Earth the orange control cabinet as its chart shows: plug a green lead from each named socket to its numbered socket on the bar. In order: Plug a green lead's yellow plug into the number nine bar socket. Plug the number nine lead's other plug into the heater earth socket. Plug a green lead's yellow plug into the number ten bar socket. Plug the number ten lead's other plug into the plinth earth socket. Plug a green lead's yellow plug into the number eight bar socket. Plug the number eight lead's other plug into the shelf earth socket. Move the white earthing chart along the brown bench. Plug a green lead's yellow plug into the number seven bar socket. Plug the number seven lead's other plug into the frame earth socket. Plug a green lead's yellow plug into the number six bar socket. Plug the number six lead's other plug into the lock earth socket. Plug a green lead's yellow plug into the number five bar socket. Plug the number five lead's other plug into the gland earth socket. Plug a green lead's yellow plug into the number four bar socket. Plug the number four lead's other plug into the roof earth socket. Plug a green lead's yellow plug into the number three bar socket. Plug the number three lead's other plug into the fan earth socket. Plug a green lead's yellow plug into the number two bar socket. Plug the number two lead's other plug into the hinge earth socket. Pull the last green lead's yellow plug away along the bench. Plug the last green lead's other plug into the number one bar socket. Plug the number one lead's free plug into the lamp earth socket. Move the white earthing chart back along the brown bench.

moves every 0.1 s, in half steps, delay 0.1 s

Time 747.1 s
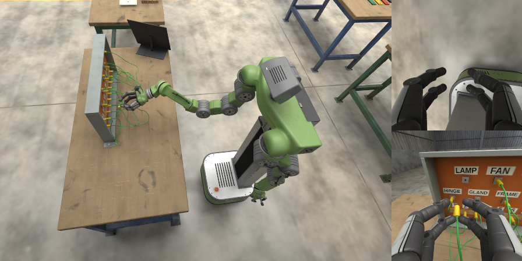C561 R408757435407530478477500597022t518481647i518519647m482510644r482491644e527780447 L657930336528596492405527487040t518528647i518472647m482472647r482528647e636793342

R442480498500512500500
R470494500
hold
R504498503
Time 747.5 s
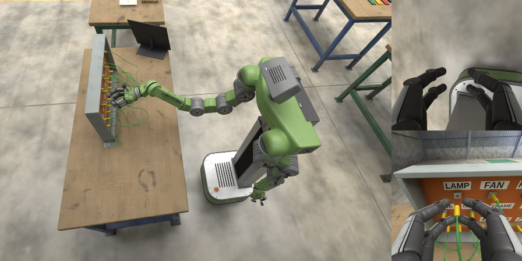C561 R397753435406531485485500599022t518481647i518519647m482510644r482491644e522775445 L657930336529596492405527487040t518528647i518472647m482472647r482528647e636793342

hold
hold
hold
hold
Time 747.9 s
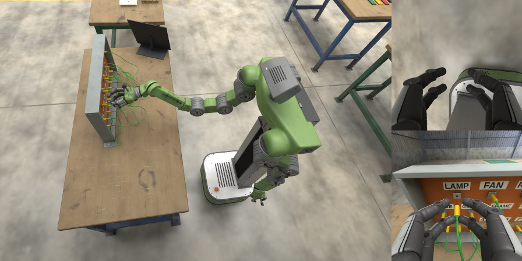C561 R397753435406530486485500599022t518481647i518519647m482510644r482491644e522775445 L657930336528596492405527487040t518528647i518472647m482472647r482528647e636793342

R486500498501502492500
R470500496502504484500
R465498493502502488500
R466500495
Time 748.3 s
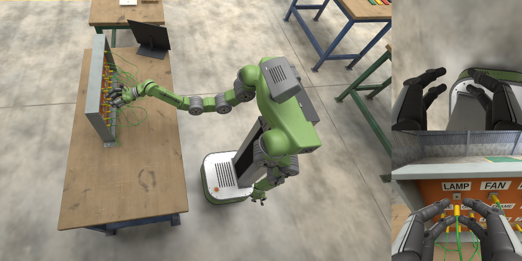C561 R393754435408537487487500599022t518481647i518519647m482510644r482491644e517768444 L657930336528596492405527487040t518528647i518472647m482472647r482528647e636793342

R474498497
R480496497
R486498498
R490498499
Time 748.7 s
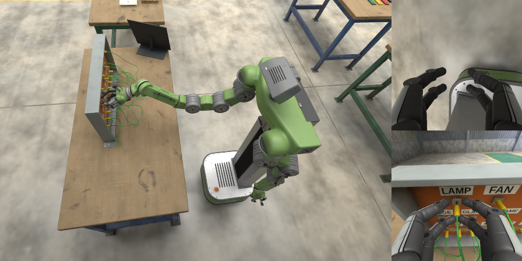C561 R387754434408537487486500599022t518481647i518519647m482510644r482491644e513764444 L657930336529596492405527487040t518528647i518472647m482472647r482528647e636793342

R496498499
hold
hold
hold
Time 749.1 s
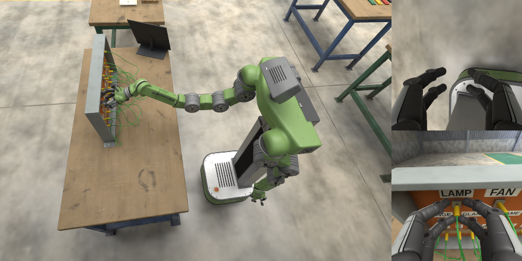C561 R386753434408537487486500599022t518481647i518519647m482510644r482491644e513763444 L657930336528596492405527487040t518528647i518472647m482472647r482528647e636793342

hold
hold
R498500500
R494500499
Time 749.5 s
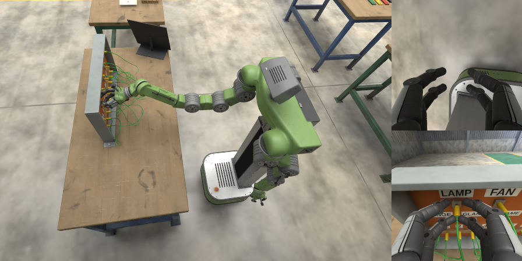C561 R386753434408537487486500599022t518481647i518519647m482510644r482491644e513763444 L657930336528596492405527487040t518528647i518472647m482472647r482528647e636793342

R490498499
R486496498
R484498498
R486502498
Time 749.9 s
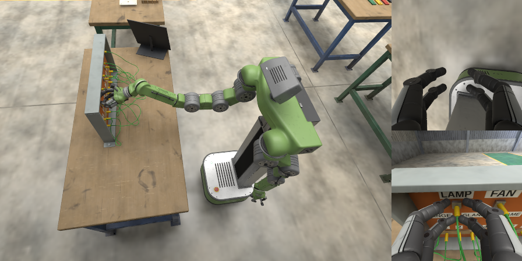C561 R385753434408538487486500599022t518481647i518519647m482510644r482491643e512761443 L657930336528596492405527487040t518528647i518472647m482472647r482528647e636793342

R484504498
Rr500504499
R486504498r500505499
hold
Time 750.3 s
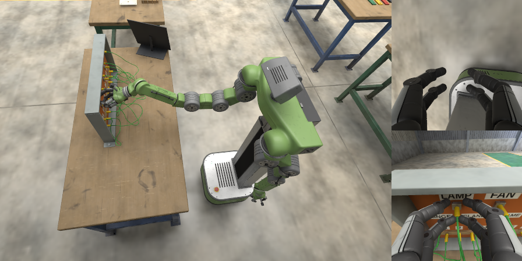C561 R384753434408538487486500599022t518481647i518519647m482510644r482491643e511760443 L657930336528596492405527487040t518528647i518472647m482472647r482528647e636793342

R486504498
hold
hold
hold
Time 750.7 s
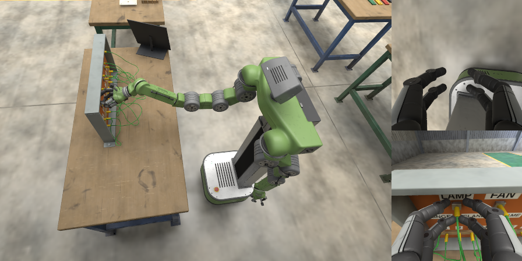C561 R384753434408538487486500599022t518481647i518519647m482510644r482491643e511760443 L657930336528596492405527487040t518528647i518472647m482472647r482528647e636793342

hold
hold
hold
hold
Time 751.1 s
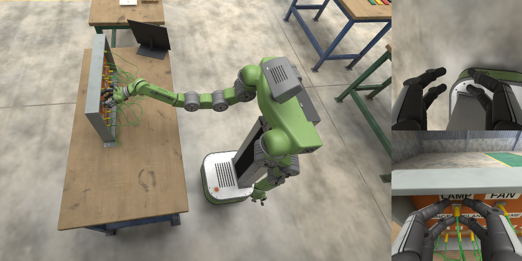C561 R384753434408538487486500599022t518481647i518519647m482510644r482491643e511760443 L657930336528596492405527487040t518528647i518472647m482472647r482528647e636793342

hold
R488508498
R488510496
hold
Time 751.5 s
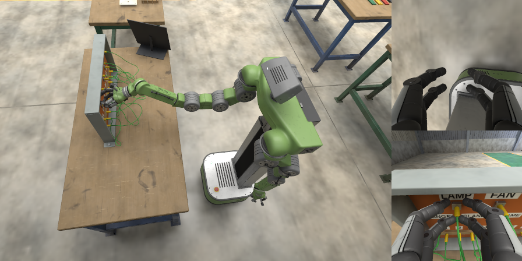C561 R384753434408538487486500599022t518481647i518519647m482510644r482491643e511761443 L657930336528596492405527487040t518528647i518472647m482472647r482528647e636793342

R486508498
R484506498
R482506498
hold
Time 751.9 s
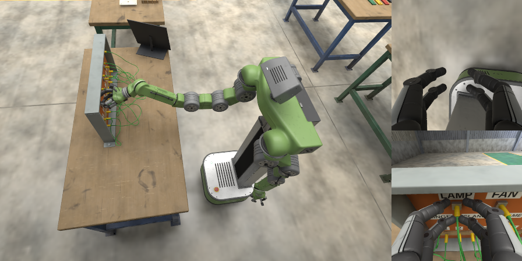C561 R383754433408538487486500599022t518481647i518519647m482510643r482491643e511760443 L657930336528596492405527487040t518528647i518472647m482472647r482528647e636793342

hold
hold
hold
hold
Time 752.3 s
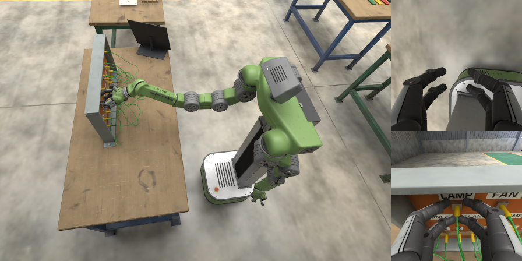C561 R383754433408538487486500599022t518481647i518519647m482510643r482491643e511760443 L657930336528596492405527487040t518528647i518472647m482472647r482528647e636793342

hold
hold
hold
R496502499
R502500500
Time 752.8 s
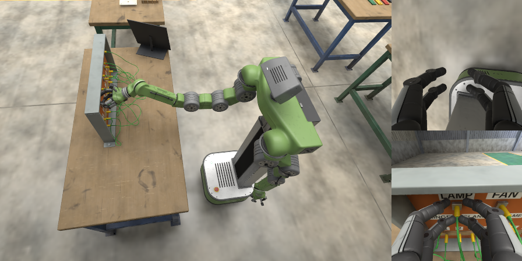C561 R384754433408538487486500599022t518481647i518519647m482510644r482491643e511761443 L657930336528596492405527487040t518528647i518472647m482472647r482528647e636793342

R506500501
R510498501
R510498501
hold
